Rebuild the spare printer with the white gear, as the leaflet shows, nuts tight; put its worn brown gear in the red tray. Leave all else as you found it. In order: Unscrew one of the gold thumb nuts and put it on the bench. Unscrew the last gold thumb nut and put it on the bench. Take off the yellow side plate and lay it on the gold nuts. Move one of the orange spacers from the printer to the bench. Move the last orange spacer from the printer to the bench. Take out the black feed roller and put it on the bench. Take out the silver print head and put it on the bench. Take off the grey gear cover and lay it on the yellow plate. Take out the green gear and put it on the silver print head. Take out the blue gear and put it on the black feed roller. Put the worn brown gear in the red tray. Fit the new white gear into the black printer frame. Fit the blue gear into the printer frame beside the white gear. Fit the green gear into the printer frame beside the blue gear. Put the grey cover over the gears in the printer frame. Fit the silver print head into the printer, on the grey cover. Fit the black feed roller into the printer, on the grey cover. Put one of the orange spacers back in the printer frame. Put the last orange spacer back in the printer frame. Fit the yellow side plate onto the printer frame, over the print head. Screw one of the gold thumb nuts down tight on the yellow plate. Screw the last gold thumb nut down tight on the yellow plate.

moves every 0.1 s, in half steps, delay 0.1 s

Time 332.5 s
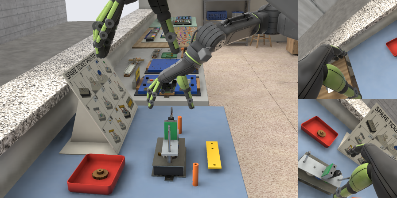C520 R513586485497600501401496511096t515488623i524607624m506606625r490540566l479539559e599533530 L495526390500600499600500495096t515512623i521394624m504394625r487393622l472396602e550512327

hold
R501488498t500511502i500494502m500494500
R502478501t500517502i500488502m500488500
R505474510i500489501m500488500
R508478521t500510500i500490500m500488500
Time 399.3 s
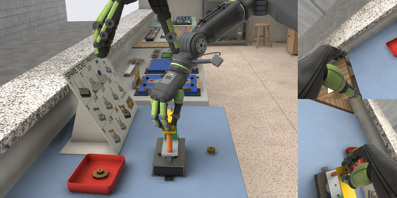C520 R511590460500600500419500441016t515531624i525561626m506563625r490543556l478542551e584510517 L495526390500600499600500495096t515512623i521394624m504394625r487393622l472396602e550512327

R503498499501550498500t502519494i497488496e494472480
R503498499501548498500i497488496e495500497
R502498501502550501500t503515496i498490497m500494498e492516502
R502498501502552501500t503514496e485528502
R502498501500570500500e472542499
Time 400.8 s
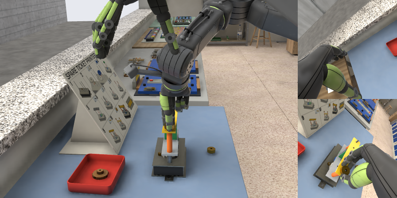C520 R510590460499600500513500599016t515530624i524561626m505562625r490543556l478542551e558517488 L495526390500600500600500495096t515512623i521394624m504394625r487393622l472396602e550512327

R504498500500602500500e479516457
R504498500500580500500e488486450
R504498500500552500500e496460441
R504496500500528500500e498470457
hold
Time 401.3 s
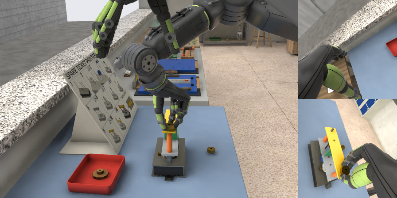C520 R511590460500600500576500565016t515530624i524560626m505562625r490543556l478542551e553515475 L495526390500600500600500495096t515512623i521394624m504394625r487393622l472396602e550512327

Rt503519494i498489496m501494497
Rt503521493i497488496m501493497
Rt502517495i498490497m500494497
R503498499499496502500t501507498i499496499m499498499
R503498499500490500500t500499500i500501500m499501500
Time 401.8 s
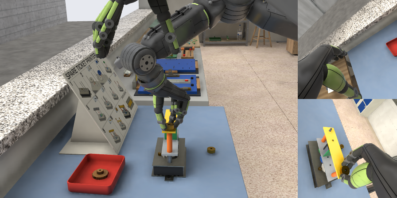C520 R511590460500600500577500563017t515530625i524561626m506562625r490543556l478542551e553514473 L495526390500600500600500495096t515512623i521394624m504394625r487393622l472396602e550511327

R504498500500472500500t500497500i500503500m500503500e499506509
R503498499500452500500t500495500i500505500m500505500
R502498501500426500500t499494500i499509499m500508500r500498503l501498502
R502498501500402500500i499507499m500505500r500498506l501498505
R503498499498390499500t500499500i499504500m501502500r500498506l500499504e523492559
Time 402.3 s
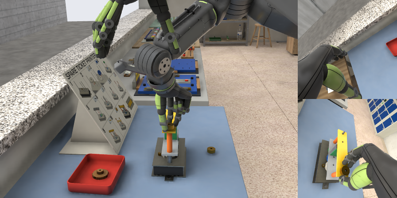C520 R511590460500600500531500595032t515523625i524570625m505570625r490541559l479540553e557509478 L495526390500600500600500495096t515512623i521394624m504394625r487393622l472396602e550512327

R503498499498390499500m501500500r500500503l500499503e525514581
R501498503499392502500i500499500r500500502l500500502e531514583
R500498500499390502500r500499503e540514583
R501498498499390502500l500500502e549520589
R503498499501390503500r500500502
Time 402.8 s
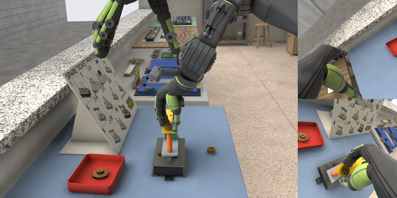C520 R511590460501600499440501580031t515524625i523570625m506570625r490540564l478539557e564512496 L495526390500600500600500495096t515512623i521394624m504394625r487393622l472396602e550512327

R503496499500390500500r500500502l500500502e564532586
R502498501500390500500
R499500502499402502500r500500501l501500501
R500498500499416502500l501500501
R500498500500422500500
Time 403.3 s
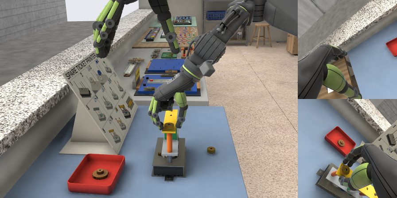C520 R511590460500600500401500487031t515524625i523569625m506570625r490540566l479539559e583520520 L495526391500600499600500495096t515512623i521394624m504394625r487393622l472396602e550512327

R500498500500430500500
R501498498500436500500
R501498498500436500500e501536510
R501498498500432500500e493556507
R503498499500430500500
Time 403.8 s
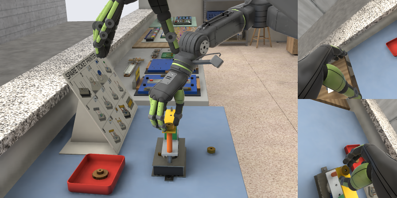C520 R510590460500600501424501435031t515524625i523569625m506570625r490540566l479539560e586525523 L495526390500600500600500495096t515512623i521394624m504394625r487393622l472396602e550512327

R503498499499426502500
R502496497499418502500
R502498497500406500500
R502498497500398500500
R502498497500394500500e422516431
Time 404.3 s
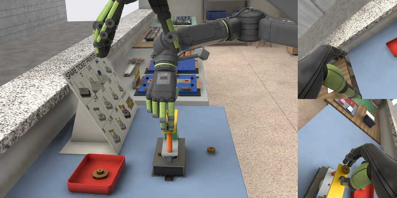C520 R510590460500600500503500400031t515524625i523569625m506570625r490540566l479539560e574537516 L495526390500600499600500495096t515512623i521394624m504394625r487393622l472396602e550512327

R504498498502390501500
R504498498502388501500e424502409
R504500498502388501500
R503496499502388501500e446494408
R503498499502388501500e458484416
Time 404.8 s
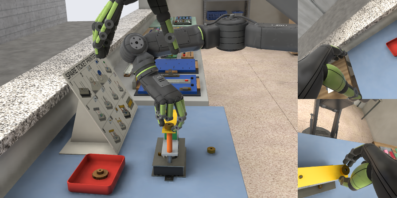C520 R510590460499600498582500443031t515524625i523569625m506570625r490540566l479539560e559538498 L495526390500600499600500495096t515512623i521394624m504394625r487393622l472396602e550511327

R503496499503388502500e469464427
R502494501503402502500e481454444
R503496502504430500500
R503498502503460499500
R501496503500482500500
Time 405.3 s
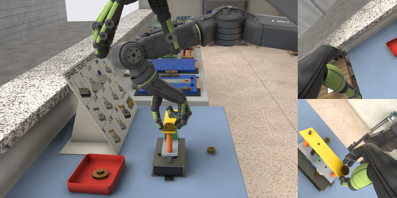C520 R511590460500600500596500526031t515524625i523569625m506570625r490540566l479539560e552530483 L495526390500600500600500495096t515512623i521394624m504394625r487393622l472396602e550512327

R502498501
hold
hold
R503498499502504501500t500506500i500496500m500495500
R503498499502506501500
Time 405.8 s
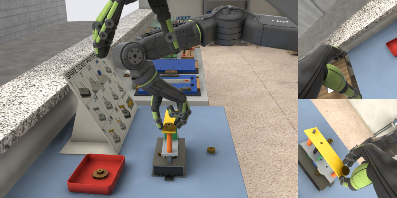C520 R511590460500600500596500528029t515524625i523569625m506569625r490540566l479539560e552530483 L495526390500600500600500495096t515512623i521394624m504394625r487393622l472396602e550512327

R503498499500506500500t500506500i500496500e499498494
R503498499500506500500t500500499i500495500m500495500e499498494
R503498499500506500500t500500499m500495500e499500494
R503500499500508500500i500495500m500495500
R503498499500514500500t500502500i500500499m500500499
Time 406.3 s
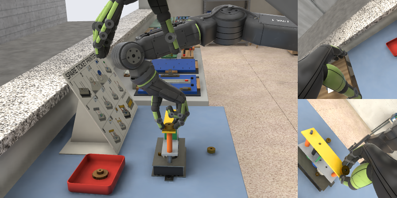C520 R511590460500600500597500522021t515527624i524563625m506563626r490540566l479539560e552530482 L495526390500600500600500495096t515512623i521394624m504394625r487393622l472396602e550512327

R503498499500526500500t501514496i499495498m500495497r500501498l500500499
R501498498499550502500t503527491i498490496m499489494r500500497l500500497
R503498499499574502500t504534486i498485495m499484493
R503498499500590500500t503524492i498489497m499488495r500500497e517508541
R503498499500600500500t502521493i498490497r500500497l501501498
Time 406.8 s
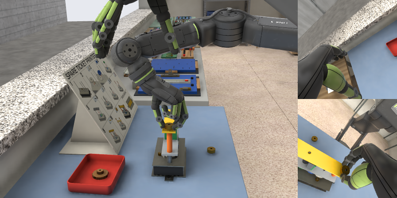C520 R510590460500600500595500467017t515530624i524561625m506562625r491540563l479539557e554532489 L495526390500600500600500495096t515512623i521394624m504394625r487393622l472396602e550511327

R503498499500604500500l501501498e539498571
R503498499500606500500r500500497l501501498
R501498498500606500500t503523492i499489496l500500498e560488579
R501498498499604502500t503526490i498488495m499487494r500500497l500500498
R500498500501604503500t504529488i498486495m499485493l500500498
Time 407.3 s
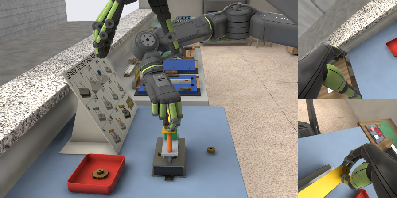C520 R511590460500600500524500403017t515530624i524561625m506562625r491540559l479540554e569530510 L495526390500600499600500495096t515512623i521394624m504394625r487393622l472396602e550512327

R500498500502604501500t504531487r499501498l500500498e566478557
R500498500500596500500i498485495l500501498
R501498498499586502500m500484493e544462524
R501498498501576503500t505529488i497485494r500501499l500501499
R501496498500564500500
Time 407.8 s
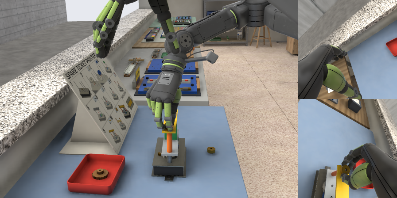C520 R511590460500600500447500415015t514531623i525561625m505561624r490541557l479541551e582524520 L495526390500600499600500495096t515512623i521394624m504394625r487393622l472396602e550512327

R499496497500556500500e504442482
R501496498500554500500m501486493r500502499
R501496498500552500500e497450475
R501498498501552498500e495478485
R503498499500550500500e493502496
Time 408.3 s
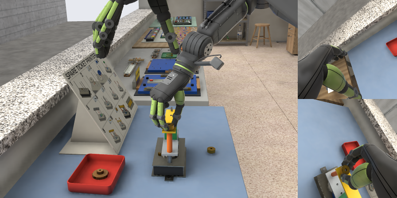C520 R510590460500600500410501457015t514531624i525561625m506561624r490543556l478542551e584508515 L495526390500600499600500495096t515512623i521394624m504394625r487393622l472396602e550512327

R503498499500550500500e491520504
R501498498500556500500e483532504
R501498498500576500500e469546497
R500498500500596500500e449538476
R502498501500606500500t508530487i496485494
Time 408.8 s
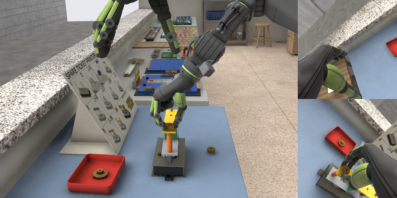C520 R510590460500600499402500521015t512531623i525561624m506562625r490543556l478542551e577517514 L495526390500600499600500495096t515512623i521394624m504394625r487393622l472396602e550512327

R502496501502608501500
R502496501503606499500e435492423
R502496501501600498500
R503496502501578498500t512530488
R505496503500550500500
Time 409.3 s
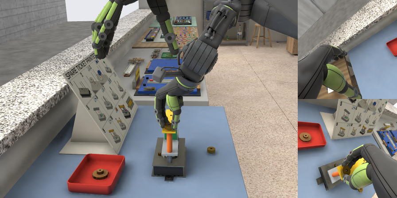C520 R510590460500600499451500587015t508532623i524559624m507563625r490543556l478542551e564516499 L494526390500600500600500495096t515512623i521394624m504394625r487393622l472396602e550512327

R507496504500526500500t517530488i497487495m499483492
hold
hold
Rt517530487i497485494
hold
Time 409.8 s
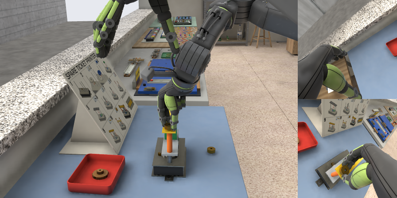C520 R511590460500600500466500594015t511531623i524561625m507561624r490543556l478542551e561517495 L495526390500600500600500495096t515512623i521394624m504394625r487393622l472396602e550511327

hold
R498498499t515531486m498487493
R497498498
hold
hold
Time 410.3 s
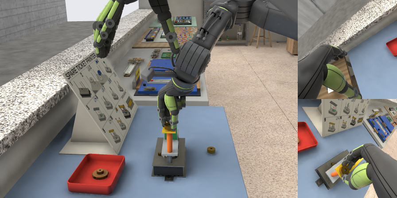C520 R511590460500600500466500594015t512531623i524561625m506560624r490543556l478542551e561518495 L495526390500600500600500495096t515512623i521394624m504394625r487393622l472396602e550512327

hold
R497496498500508500500t516531486i497483493m499487494e494496487
R497496498502518501500e492496483
R497498498501528503500
R497498498499532502500t517532485
R497496498500522500500
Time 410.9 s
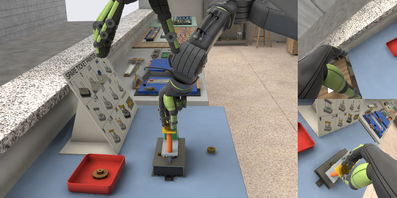C520 R511590460500600500480500598014t510531623i525560625m506561624r490543556l478542551e559518492 L495526390500600499600500495096t515512623i521394624m504394625r487393622l472396602e550512327

Rt520532485i495484493
hold
hold
Rt511516495i499490497m500494498
R497496498499502502500t500501500i502499500m500501500
Rt500498500i501501500m500503500
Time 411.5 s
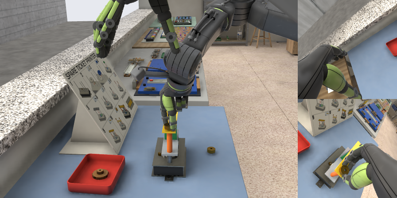C520 R511590460501600500486500599015t510531623i524562625m506560624r490543556l478542551e559518491 L495526390500600499600500495096t515512623i521394624m504394625r487393622l472396602e550512327

Rt501496500i501504500m500504500
Rt504492500i500509500m500509500r500499502l500499501
Rt506492500i500508500m500510500r500497503l501497503
Rt506494501m500507501r500498506l500498505
R503498499t503499501i499502500m501502501r500499504
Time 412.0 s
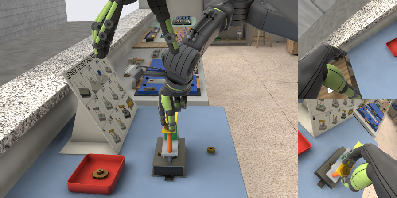C520 R510590460500600500487500599031t512523623i525569625m506569624r490542557l478540552e558518491 L494526390500600500600500495096t515512623i521394624m504394625r487393622l472396602e550512327

R503488499r500500503l500500502
R503470499r500500502l501500502
R510458506500488500500r500500502
R527458521500468500500r500500502
R544478536500446500500r500500502l500500502e558476573
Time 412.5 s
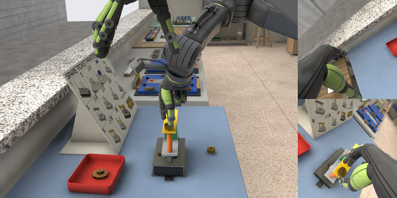C520 R511585460500600500483500599034t515522624i524571625m507571625r490541563l479539557e560515493 L495526390500600500600500495096t515512623i521394624m504394625r487393622l472396602e550512327

R559514550500426500500r500500502
R564540556500416500500r500500502l500500502
R567548555498414499500
R568548553498414499500e633558605
R568548553500414500500e656572593
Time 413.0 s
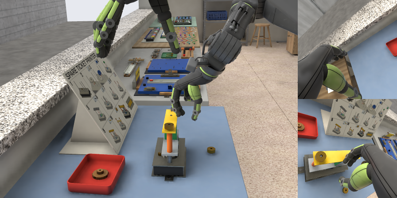C520 R526590474500600500425500566034t515522624i524571625m507571625r490541565l479539559e584519520 L495526390500600500600500495096t515512623i521394624m504394625r487393622l472396602e550512327

R565548547500416500500e666594574
R560550544500422500500e657600542
R547550538502440501500
R529550525501462503500
R514548511500480500500
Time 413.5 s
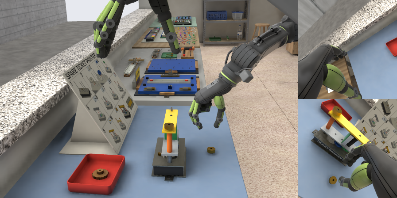C520 R541604487500600500400500499034t515522624i524571625m507571625r490541566l479539559e624541536 L495526391500600499600500495096t515512623i521394624m504394625r487393622l472396602e550512327

R505548503
R502544501
R503538499
R504526498
R502510497
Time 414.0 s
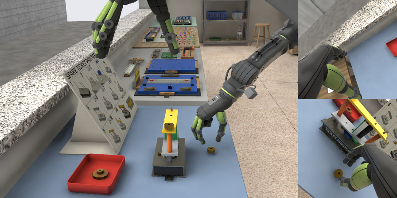C520 R543618489500600500400500490034t515522624i524571625m507571625r490541566l479539559e623542536 L495526390500600499600500495096t515512623i521394624m504394625r487393622l472396602e550512327

R501500498
hold
hold
R506510499
R507522500502498501500
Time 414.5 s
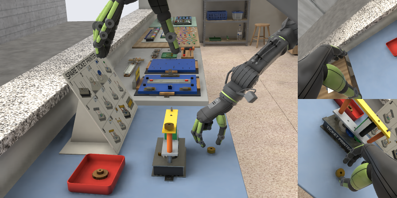C520 R543620489500600500400500490034t515522624i524571625m507571625r490541566l479539559e623542536 L495526390500600499600500495096t515512623i521394624m504394625r487393622l472396602e550512327

R506524499
R504518498
R502508497
hold
R501498498
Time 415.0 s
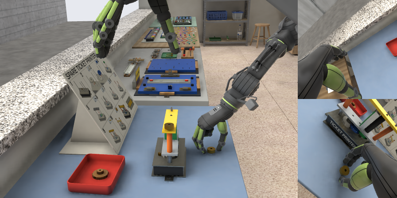C520 R544624489500600501401500489034t515522624i524571625m507571625r490541566l479539559e621542536 L495526390500600499600500495096t515512623i521394624m504394625r487393622l472396602e550512327

hold
Rt500505500i500496500m500495500
hold
Rt500505500m500495500
Rt500505500i500496500m500495500
Rm500495500
Rt500505500i500496500m500495500
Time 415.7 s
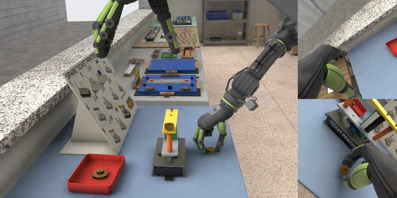C520 R544624489500600501401500489022t515528625i524566625m507565625r490541566l479539559e620542536 L495526390500600499600500495096t515512623i521394624m504394625r487393622l472396602e550512327

Rt500499500i500496501m499500500
Ri500496500
Rt500506499i499500500m500497499
Rt501513497i499499499m500494498r500500498l500500498
R501494498t501512497r500500497l501500497
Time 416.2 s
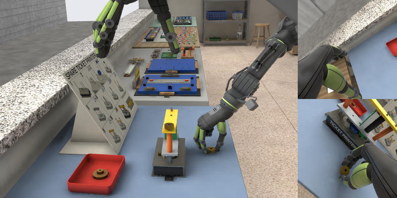C520 R544624489500600501401500489020t515528625i524563626m506563626r490541566l479539559e620542536 L495526390500600499600500495096t515512623i521394624m504394625r487393622l472396602e550512327

R500474500t501511497i500496499m500494498
R498450499499498502500i500495498m500493497r500500497l501501497
R489426498499494502500r500500497
R480408502500490500500t500511497l500500498
R473398502501484498500t500512497r500500497l500500498
